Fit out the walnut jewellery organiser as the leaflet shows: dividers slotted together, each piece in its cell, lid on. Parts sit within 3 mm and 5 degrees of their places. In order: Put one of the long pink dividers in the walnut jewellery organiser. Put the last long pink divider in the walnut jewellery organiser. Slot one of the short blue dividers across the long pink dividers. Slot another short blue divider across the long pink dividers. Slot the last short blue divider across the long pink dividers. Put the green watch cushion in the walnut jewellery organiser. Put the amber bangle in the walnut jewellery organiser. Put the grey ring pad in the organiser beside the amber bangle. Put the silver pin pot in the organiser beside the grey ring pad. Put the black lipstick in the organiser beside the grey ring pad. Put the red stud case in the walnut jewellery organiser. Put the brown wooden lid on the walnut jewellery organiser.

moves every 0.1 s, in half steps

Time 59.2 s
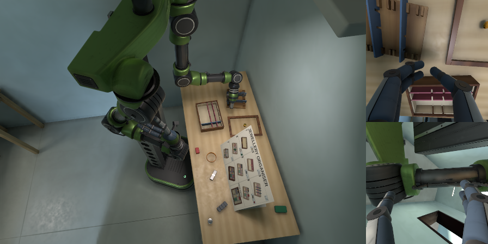C562 R457690351430436532442577527126t500425646i512574647m488574647e409724373 L573823456500600505497505400011t500515646i512486647m488486646e489743454

L626498599496516500500
L610500587496514500500
L579510562
L549518539500506500500
L522524518
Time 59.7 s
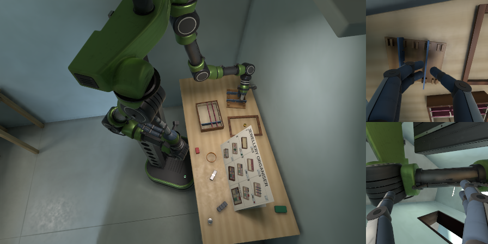C562 R458690351430436532442577527126t500425646i512574647m488574647e409724373 L591825470500600503489503401011t500515646i512486647m488486646e514741461

L508524506
L502516502
hold
hold
hold
L498500498
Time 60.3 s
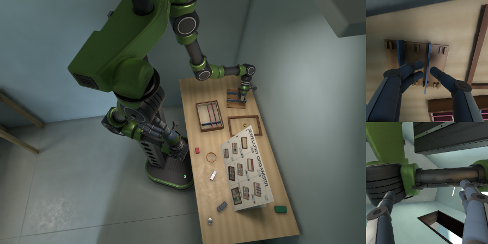C562 R458690351430436532442577527126t500425646i512574647m488574647e409724373 L592828470500600503489503401011t500515646i512486647m488486646e517740462

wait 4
L498498500
hold
hold
L496514498
L496530496500500498500t500495500i500505500m500503501
L496542498i500506500m500504501
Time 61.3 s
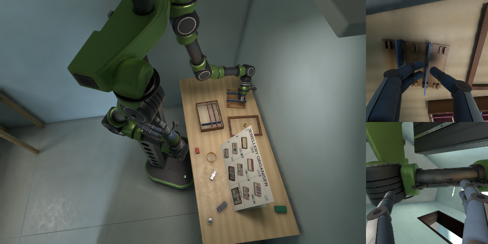C562 R457690351430436532442577527126t500425646i512574647m488574647e409724373 L592830470500600504489503401010t500514646i512487647m488487646e518740462

L496542498t500495500i500506500m500504500
L498528500t500494500i500506500m500506500
Lt500499500i500501500m500506500
Li500501499m500503499
L498498500t500487494i500511495m500509496
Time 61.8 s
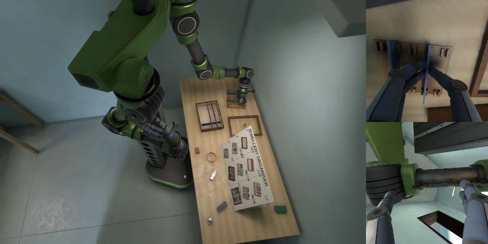C562 R457690351430436532442577527126t500425646i512574647m488574647e409724373 L592835470501600503489504401001t500510646i512491647m488492648e520739463

L498480500t500475486i500519491m500517491
L494456498500502500500t500468479i500526486m500523486
L474434487502518500500t500470480m500524486
L451426473504540498500
L415442454508566498500
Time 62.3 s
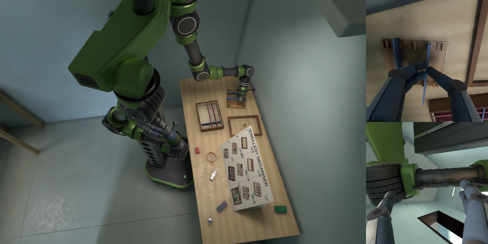C562 R458690351430436532442577527126t500425646i512574647m488574647e409724373 L589827468501600504481504402000t500507645i512492647m488492646e513741461

L389464439510588496500
L374484431510602494500
L368496429510608492500
L370500431508610492500
L375502435506610492500
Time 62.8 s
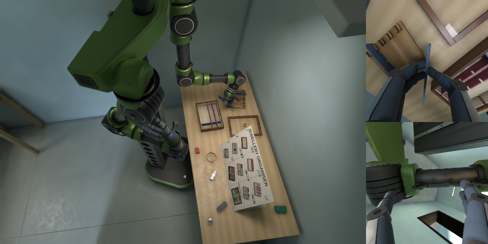C562 R457690351430436532442577527126t500425646i512574647m488574647e409724373 L566823456511599508425513435000t500507645i512492647m488492646e490743454

L383500441504610494500
L393498448502610494500
L405498454500610496500
L417496458498610498500
L429496464498610500500
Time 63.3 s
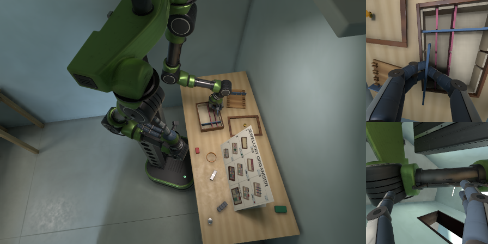C562 R457690351430436532442577527126t500425646i512574647m488574647e409724373 L545823445518598498402518505000t500507645i512492647m488492646e471740459

L439494469498610502500
L449492475498610504500t500472482
L457490477500610504500
L460490481500610506500
L464490481502610506500
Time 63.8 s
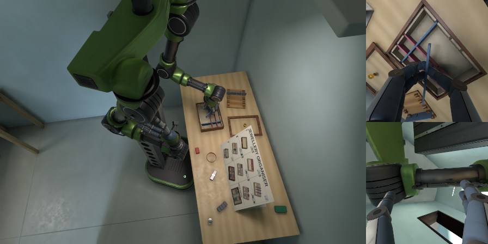C562 R457690351430436532442577527126t500425646i512574647m488574647e409724373 L534821439510599486432517571000t500507645i512492647m488492646e466738467

L466492483502602504500
L470494485504590504500
L480504490502566502500
L486514494502542502500
L492522498
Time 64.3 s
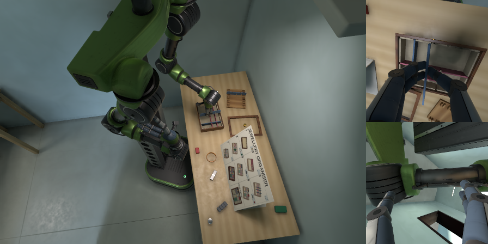C562 R457690351430436532442577527126t500425646i512574647m488574647e409724373 L529821436499599486481514597000t500507645i512492647m488492646e466737474

L496524498
hold
L500510500
hold
hold
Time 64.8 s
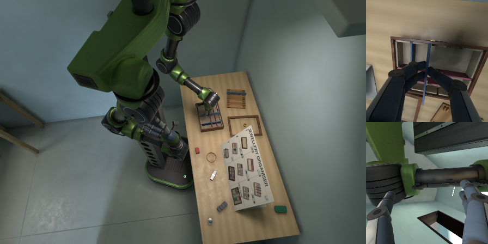C562 R457690351430436532442577527126t500425646i512574647m488574647e409724373 L528824436498599486484514598000t500507645i512492647m488492646e467737474

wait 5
L502500500i500526486m500525486
hold
hold
L500500500500502500500
hold
L500500500
hold
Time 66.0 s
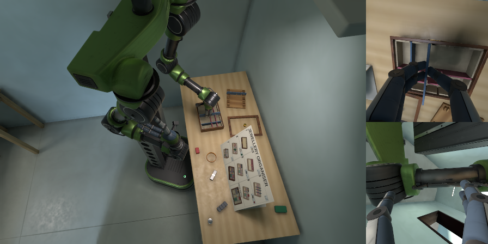C562 R457690351430436532442577527126t500425646i512574647m488574647e409724373 L529824436498599486485514598000t500507645i512493647m488492646e467737474

hold
L500502498504500500500
L500504496508500502500
L502508496
L502510498
L502510500
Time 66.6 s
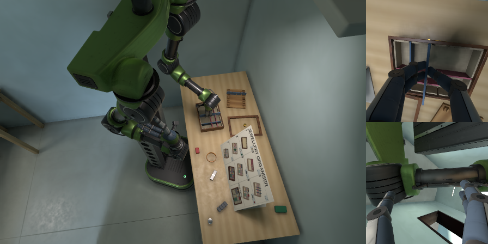C562 R457690351430436532442577527126t500425646i512574647m488574647e409724373 L529825436497599489485510598000t500507645i512493647m488492646e469738474

L502508500
L502506500
L502506500
L502508500
L500510500
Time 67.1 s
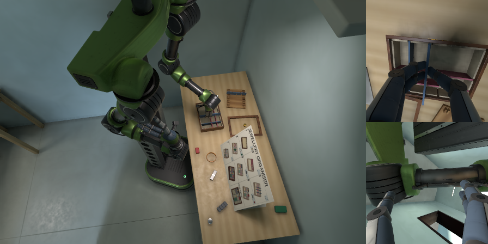C562 R457690351430436532442577527126t500425646i512574647m488574647e409724373 L529827436497599489485510598000t500507645i512493647m488492646e470738473

L500512500500500498500
L500512500t500473483m500525485
L498512500500500496500
hold
hold
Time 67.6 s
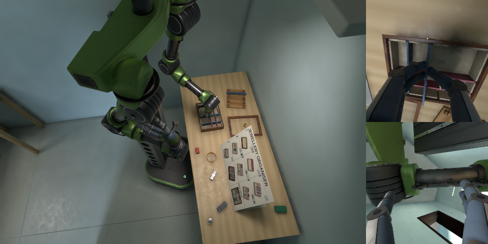C562 R457690351430436532442577527126t500425646i512574647m488574647e409724373 L529829436499599489485510598000t500507645i512493647m488493646e470738473

L500502500
hold
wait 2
L500506500
L500510500
L500516500
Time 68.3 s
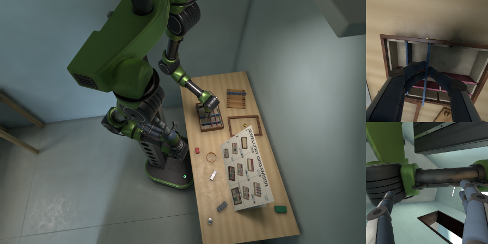C562 R457690351430436532442577527126t500425646i512574647m488574647e409724373 L529831436499599489485510598000t500507645i512493647m488493646e470738473

L502516500
L502518500
L502516500
L502518500
L500516500502500500500t500479489i500520490m500519490
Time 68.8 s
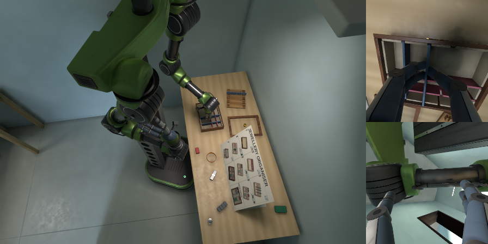C562 R457690351430436532442577527126t500425646i512574647m488574647e409724373 L529834436499599489485510598000t500507645i512493647m488493646e471739472

L500512500t500493497i500507497m500507497
Lt500501500i500499500m500499500
Lt500502500i500498500m500498500
Lt500503500i500497500m500497500
Lt500503499i500496499m500497499
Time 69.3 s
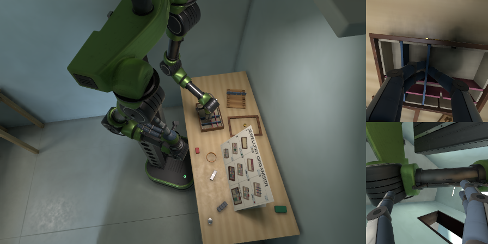C562 R457690351430436532442577527126t500425646i512574647m488574647e409724373 L529835436499600490485510598004t500511645i512490647m488489646e472739472

Lt500505500i500496500m500496500
Li500497500m500497500
hold
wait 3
L500496500
L500478500
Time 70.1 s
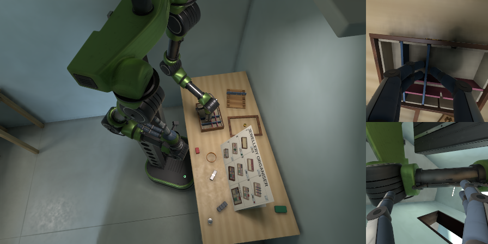C562 R457690351430436532442577527126t500425646i512574647m488574647e409724373 L529835436499600490485510598012t500515645i512486647m488486646e472739472

L504456504
L523440523500504500500
L549436547502508498500
L580450576502512498500
L602468596504514498500
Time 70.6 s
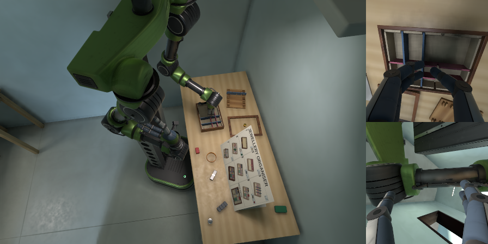C562 R457690351430436532442577527126t500425646i512574647m488574647e409724373 L535825442499600490489510599012t500515645i512486647m488486646e468738470

L613482613506514498500
L621490619506516498500
L623494623506516498500
L623496623506518498500
L623496623508518496500
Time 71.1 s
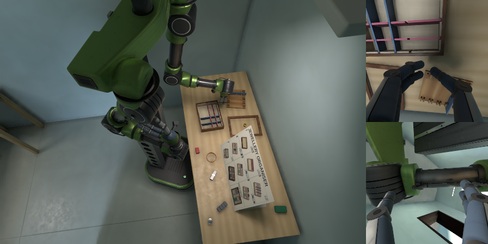C562 R457690351430436532442577527126t500425646i512574647m488574647e409724373 L559823464499600492499508600012t500515645i512486647m488486646e477742456

L621496621508518496500
L611498613506516496500
L598502598506514496500
L570512570
L543520543
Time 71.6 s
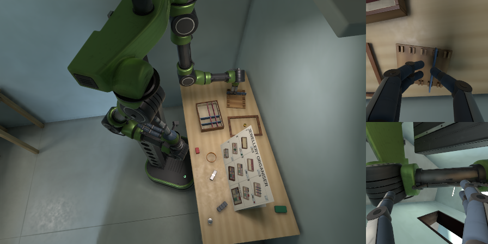C562 R457690351430436532442577527126t500425646i512574647m488574647e409724373 L580823485500600496510504599012t500515645i512486647m488486646e497743455

L520526520
L508524508
L502518502
L500510500500502500500
hold
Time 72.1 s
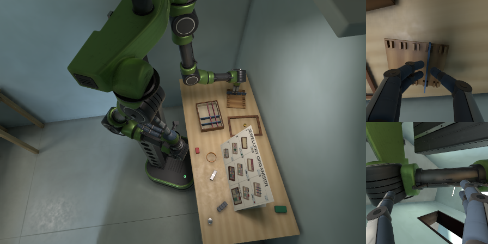C562 R457690351430436532442577527126t500425646i512574647m488574647e409724373 L583827488500600496511504599012t500515645i512486647m488486646e501743456

hold
hold
L496516500
L496532502t500496500i500505500m500504500
L496544500
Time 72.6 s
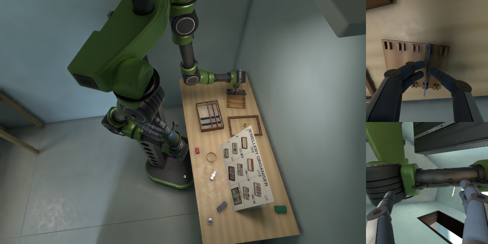C562 R457690351430436532442577527126t500425646i512574647m488574647e409724373 L582831488500600496511504599008t500513645i512488647m488488646e501743456

L498544500t500495500i500506500m500504500
L498530498t500495500i500506499m500505500
L498516500t500495500i500505499
Lt500501500i500501500m500505500
L498500500t500494497i500505498m500504498
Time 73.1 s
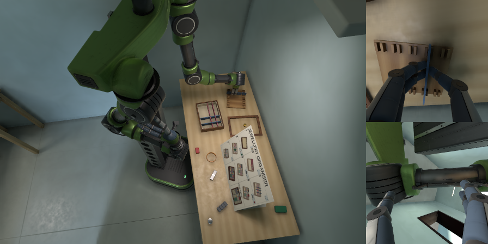C562 R457690351430436532442577527126t500425646i512574647m488574647e409724373 L582835488500600496511504599001t500511646i512492647m488492647e504743457

L498480500t500482490i500515493m500513493
L496458498t500472483i500523488m500520489
L480434486500498502500t500471481i500524486m500522487
L459424467498496502500i500524486
L425436442496490502500
